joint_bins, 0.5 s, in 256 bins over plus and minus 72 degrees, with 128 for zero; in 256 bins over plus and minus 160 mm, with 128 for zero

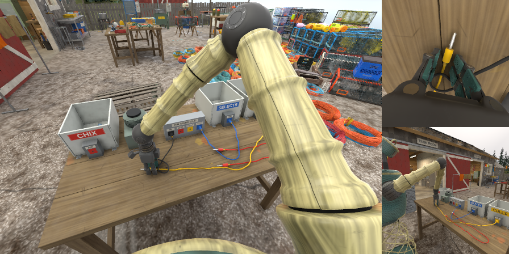R joints 121 3 41 109 -64 -41 0, 620 83 839, -1 0 -100, 98 -19 -1, 34. Torso joints 632. Base. Head -11 40. Camera 134 -16 1491, 75 -15 -64, -19 -98 0

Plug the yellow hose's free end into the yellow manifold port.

128 128 128 128 128 128 128 6 128 128 128 128 128 128
